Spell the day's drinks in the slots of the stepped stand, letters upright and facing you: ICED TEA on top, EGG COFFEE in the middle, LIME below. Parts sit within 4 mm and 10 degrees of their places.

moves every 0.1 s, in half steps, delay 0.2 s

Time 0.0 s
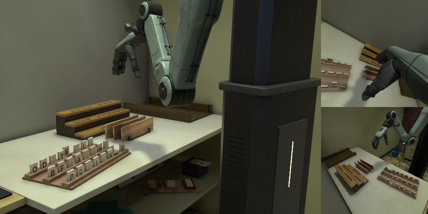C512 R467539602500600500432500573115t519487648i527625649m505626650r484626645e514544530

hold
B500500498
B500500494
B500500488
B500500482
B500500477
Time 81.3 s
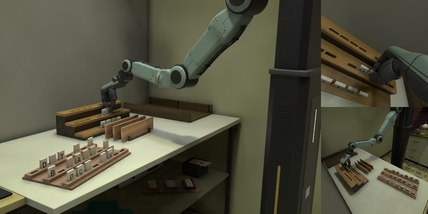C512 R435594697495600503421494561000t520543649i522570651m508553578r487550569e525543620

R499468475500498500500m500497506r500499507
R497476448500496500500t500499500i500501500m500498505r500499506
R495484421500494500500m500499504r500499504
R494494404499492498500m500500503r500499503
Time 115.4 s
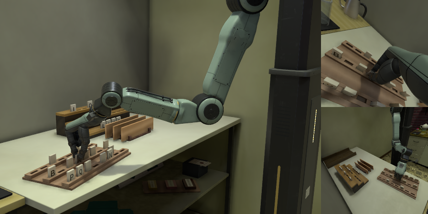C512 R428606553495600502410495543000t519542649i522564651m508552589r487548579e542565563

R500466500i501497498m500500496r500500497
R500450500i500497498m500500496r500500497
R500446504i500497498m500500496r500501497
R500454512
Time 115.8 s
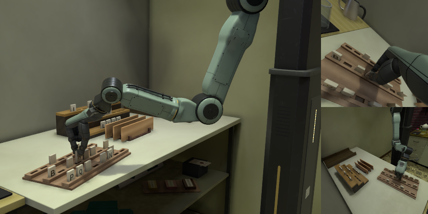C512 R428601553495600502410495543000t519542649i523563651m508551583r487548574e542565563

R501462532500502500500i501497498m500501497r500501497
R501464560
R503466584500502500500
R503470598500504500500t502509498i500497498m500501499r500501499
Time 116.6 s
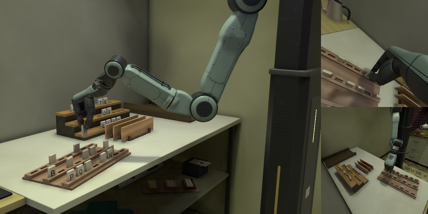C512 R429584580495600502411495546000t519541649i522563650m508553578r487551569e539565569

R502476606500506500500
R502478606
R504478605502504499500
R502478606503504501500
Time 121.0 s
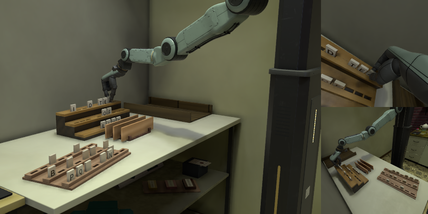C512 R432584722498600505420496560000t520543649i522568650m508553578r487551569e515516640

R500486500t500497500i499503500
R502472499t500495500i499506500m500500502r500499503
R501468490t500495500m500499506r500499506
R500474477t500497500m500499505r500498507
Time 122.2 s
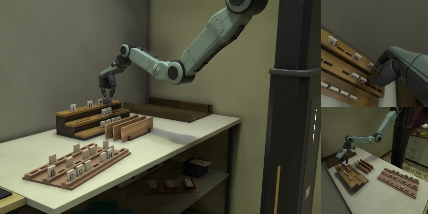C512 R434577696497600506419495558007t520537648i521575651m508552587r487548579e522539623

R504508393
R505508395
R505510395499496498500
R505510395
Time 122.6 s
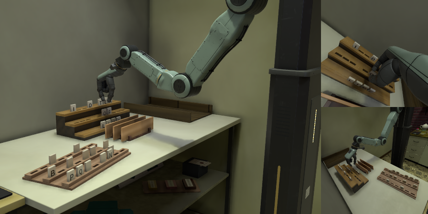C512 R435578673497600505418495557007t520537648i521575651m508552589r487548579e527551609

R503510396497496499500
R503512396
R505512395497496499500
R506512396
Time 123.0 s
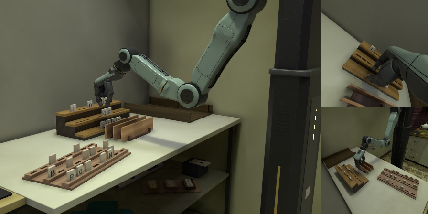C512 R436580650497600505416495555007t520537648i521575651m508552589r487548579e532558596

R506512396499496498500
R505512395497496499500
R503512396498496501500
R504512397
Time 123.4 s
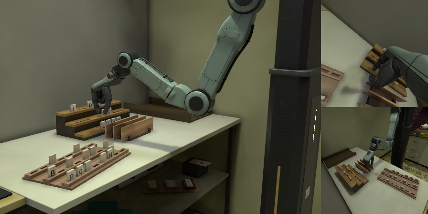C512 R437582627497600504415495553007t520537648i521575651m508552589r487548579e539563585

R504514397
R506514396497496499500
R506514396
R504514397498496501500
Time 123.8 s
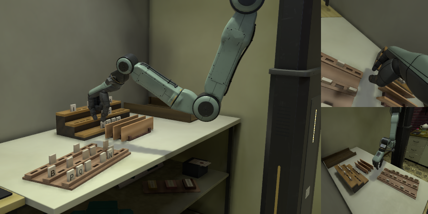C512 R438585603496600504414495551007t520537648i521575651m508552589r487548579e544566577

R504516397
R504516397498496501500
R506516396
R504518397499496498500
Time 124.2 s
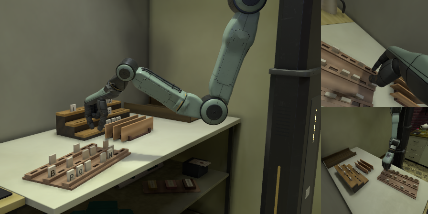C512 R439588581496600503413494549007t520537648i521575651m508552589r487548579e549568571

R504520397
R504520397497496499500
R506522401
R505524411498498501500
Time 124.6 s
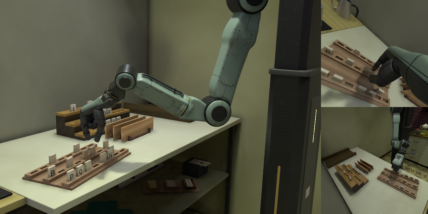C512 R440593558496600503412495547007t520537648i521575651m508552589r487548579e550568565

R503524424498498501500
R502522448
R502518471
R501510490
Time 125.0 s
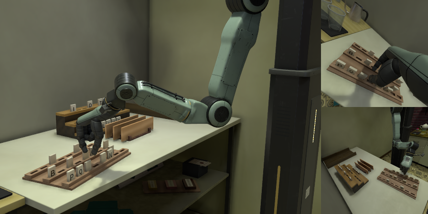C512 R441598539495600503411495546007t520537648i521575651m508552589r487548579e549567560

R501502497
hold
hold
hold
hold
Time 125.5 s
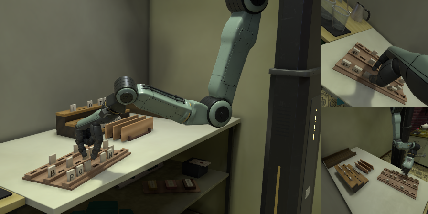C512 R442600537495600502411495546007t520537648i521575651m508552589r487548579e549567559

R501500502
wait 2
R498512497500498500500
R496522493t500501500i501496499
R496526493500498500500t500504500i501493500
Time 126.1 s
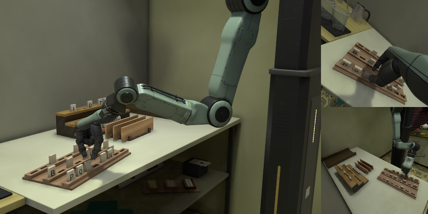C512 R442600537495600502411495546007t520537648i521575651m508552589r487548579e549567559

R497524495
R500518496t500504500i500495500
R502510499t500504500i501494500
R500506500t500504500i501494500
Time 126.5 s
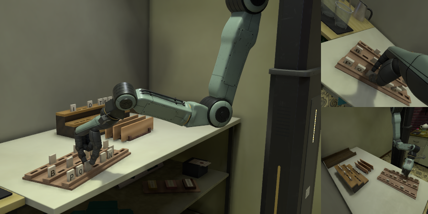C512 R441605535496600502410495544001t520540649i522569651m508552589r487548579e549567559

Rt500499500i501498499
Rt500503499i501494498m500500499r500500499
R500498500t501507498i501493497m500500496r500500496
R500486500i500497498
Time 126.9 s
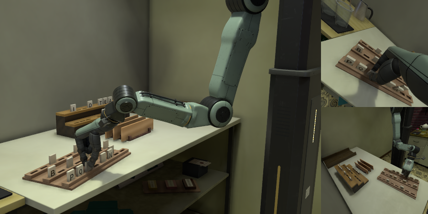C512 R441607535495600502410495544000t520542649i522566651m508552589r487548579e550567559

R501474502i500498498m500500496r500500496
R499464510500496500500t501508498m500500496r500500497
R495458524500490500500m500500496r500500497
R489460544500480500500m500500496r500501497
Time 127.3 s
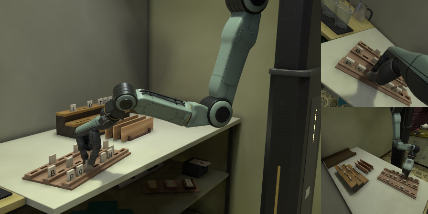C512 R441604535495600502410495544000t519540649i522562650m508552585r487548575e549567559

R486470562500472500500
R484480570500466500500m500501497r500501498
R484488570500464500500
R485492569500464500500m500501498r500501498
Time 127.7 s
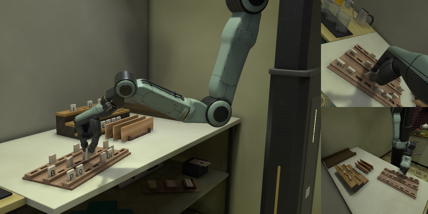C512 R439595544495600501405495531000t519540649i522562650m508552580r487549572e549567563

R484494567500462500500
R484494567500462500500
R484498567501464502500
R484500567501464502500
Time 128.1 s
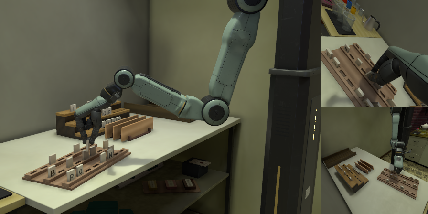C512 R435593561495600500400495499000t519540649i522562650m508553578r487550570e547567570

R484500567500464500500
R484502567500464500500
R483504569500464500500
R484506567500464500500t502509498i500499499r500501500
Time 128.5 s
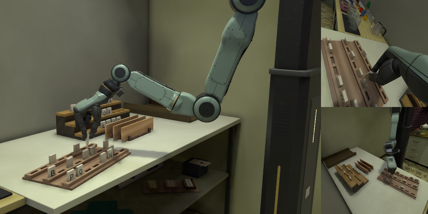C512 R432593574495600498403495475000t519540649i522562650m508553578r487550569e543566575

R484508567500464500500
R484508567500462500500
R484508567500462500500
R483512569500464500500
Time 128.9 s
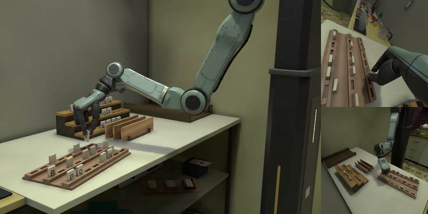C512 R428595589495600497414494449000t520540649i522563650m508553578r487551569e533561584

R483516569500464500500
R486518562502468499500
R486518555503472501500
R489518548501474502500
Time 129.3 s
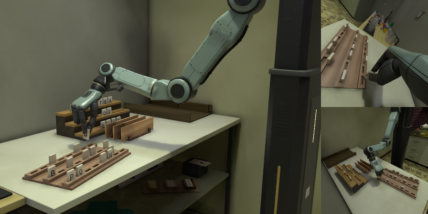C512 R424597604497600495432494427000t520540649i522563650m508553578r487551569e520552596

R491520543500478500500
R491524536500484500500
R493526527500490500500
R498526515502494499500
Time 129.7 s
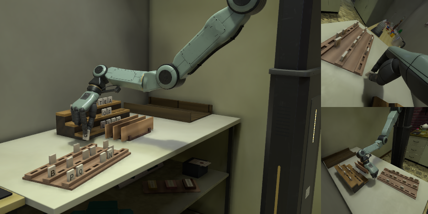C512 R422602615497600495448494415000t520540649i522563650m508553578r487551569e510540606

R499516505
hold
hold
hold
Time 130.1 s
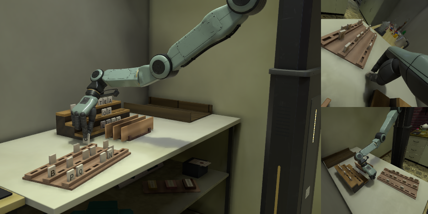C512 R421607619498600495453494412000t520540649i522563650m508553578r487551569e504532610

R499500498503500501500
R498500497506500499500
R499500494510500497500
R499502494511500496500
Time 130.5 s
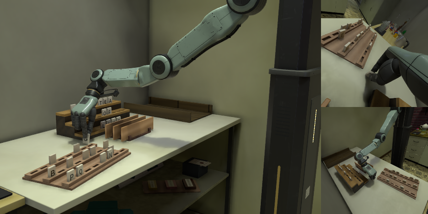C512 R421607619498600496453495412000t520540649i522563650m508553578r487551569e505533610

R498502497509500495500
R498500497507500496500
R499502498
R500506500t502507498i500499500
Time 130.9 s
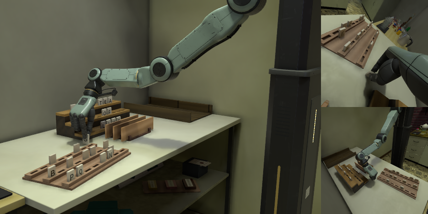C512 R420607618501600503453503412000t520540649i522563650m508553578r487551569e505534607

R500506500t501502499
R500504500t500499500i500501500
hold
R500502500t500499500
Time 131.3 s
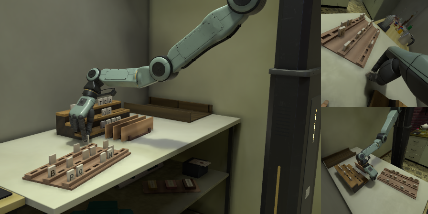C512 R420608618502600505453505412000t520541649i522564651m508553578r487551569e504534606

R500500500t500499500i499503501
R500496500t500498500i499506502
R500488500t500495500i498512501m500499503r500499503
R503480501t500494499i498515500m500499507r500498506
